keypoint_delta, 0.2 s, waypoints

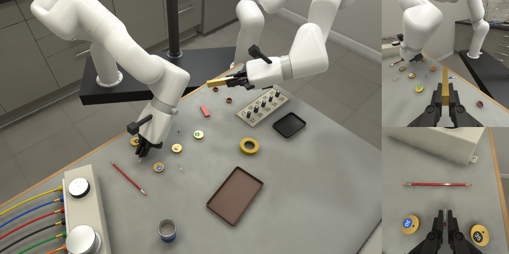R -150 714 490, -43 76 -48, -75 -1 66, 8. L 145 589 682, -94 34 5, 5 0 100, 11. Camera 757, 0 77 63, 100 0 0

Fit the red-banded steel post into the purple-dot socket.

R501504500503500497497500503 L500500500499499489500499510
